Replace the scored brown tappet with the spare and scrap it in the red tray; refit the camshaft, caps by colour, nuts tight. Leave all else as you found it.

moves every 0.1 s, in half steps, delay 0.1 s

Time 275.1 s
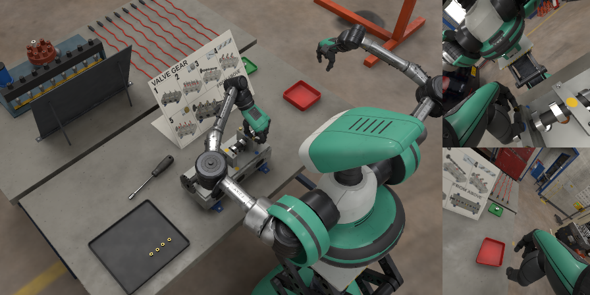C553 R588786565500600500457500590022t515521624i516572625m506544574r490540566l479539560e670771510 L520811494501600501428500569002t518468606i519443609m506457574r490460566l478461560e485772435

Lm500500497r500500497
Lt501493498i502507497m500500497r500500497l501500497
L500498500499492502500t501494498m500500497r500500497
L498500499499454502500m500500497l500500498e473496469
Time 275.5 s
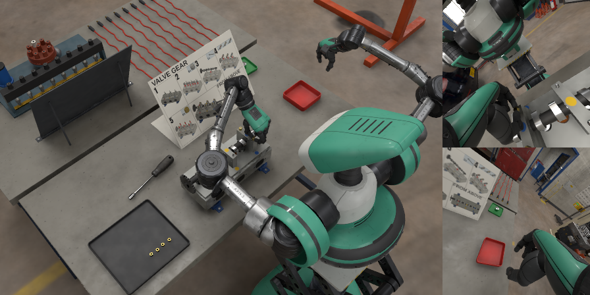C553 R588786564500600500457500590022t515521624i516572625m506544574r490540566l479539560e670771510 L520811494500600500428500569000t518465605i519444608m506456570r490460562l479461556e485772435

L497500501500412500500t500494497i500508496m500500497r500499497l500500498
L496498500501390498500t501493497m500500497l500499498e438502415
L496498500503386499500
L496498500500386500500m500500497r500499498l500499498e449488402
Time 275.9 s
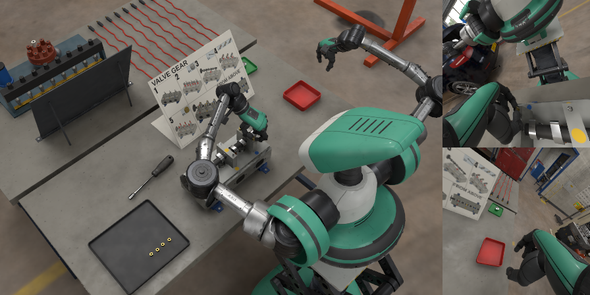C553 R588786564500600500457500590022t515521624i516572625m506544574r490540566l479539560e670771510 L520811494499600500401499512000t517464605i519444608m506456566r490459559l479460553e474771420

L496498500501386498500
L496498499503388499500
L499498497503392499500m500499499r500499499l500499499e484450428
L499496497503398499500
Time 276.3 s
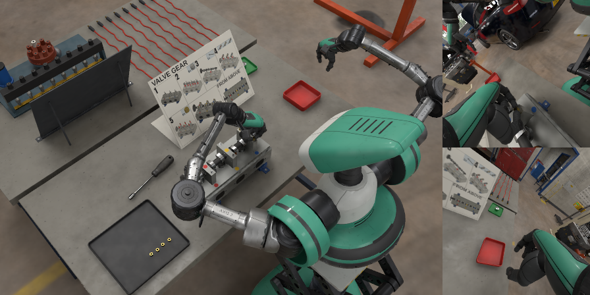C553 R588786564500600500457500590022t515521624i516572625m506544574r490540566l479539560e670771510 L519811495499600499424499435000t518464605i519444608m506456564r490459557l478459552e467765402

L501496498502404501500e506434466
L501496498500408500500
L503496499502410501500e521436506
L503498499502410501500e531438526
